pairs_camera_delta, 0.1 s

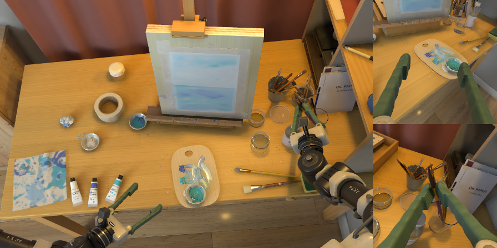R 373 -46 1141, 11 -67 74, 83 -35 -43, 6. L -127 234 1110, 64 -48 60, 75 57 -34, 90. Camera 1967, -7 -43 -90

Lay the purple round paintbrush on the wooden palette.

R: position x=-13 y=-8 z=-19 rotation rx=+0.0 ry=-0.1 rz=+0.0 grip=-6 | L: position x=+0 y=+0 z=+0 rotation rx=-0.1 ry=+0.0 rz=+0.0
